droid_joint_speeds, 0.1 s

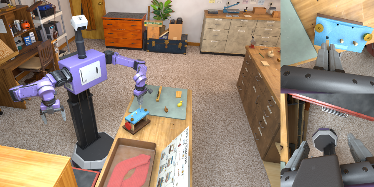R joints 145 85 58 99 -22 -147 109, 418 -481 333, 0 0 -100, -57 -82 0, 94. L joints 82 26 107 81 -55 -128 -83, 563 102 199, 0 1 -100, -3 -100 -1, 7. Torso joints 801. Base. Camera 1397 -844 1130, -55 62 -56, 75 66 -1

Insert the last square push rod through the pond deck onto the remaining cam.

[0.00, 0.00, 0.00, 0.00, 0.01, 0.00, 0.01, 0.00, -0.18, -0.02, 0.11, 0.02, -0.16, -0.01, -0.02, 1.00, -0.001, 0.000, 0.000, 0.00]
